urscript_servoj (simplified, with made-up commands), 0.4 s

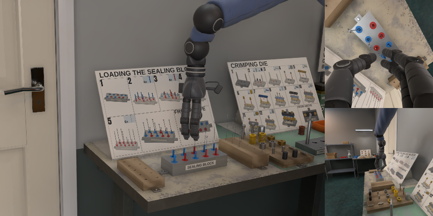R joints 118 26 -120 103 -63 24 63, 759 -74 107, -5 10 -99, -23 97 10, 10, tips 0 -17 176, 15 17 178, -15 15 178. Torso joints 568. Base. Camera 167 1181 559, 47 -84 -26, -87 -50 3
servoj([2.0514, 0.4511, -2.0898, 1.7926, -1.1031, 0.4209, 1.0909])
rq_move(237)
set_thumb([0.000, -0.017, 0.176])
set_index([0.015, 0.017, 0.178])
set_middle([-0.015, 0.015, 0.178])
set_torso([0.568])
set_base([0.000, 0.000, 0.0000])

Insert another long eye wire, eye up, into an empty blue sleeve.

servoj([2.0707, 0.4529, -2.0782, 1.7893, -1.1212, 0.4427, 1.0866])
rq_move(235)
set_index([0.015, 0.018, 0.178])
set_middle([-0.015, 0.016, 0.178])
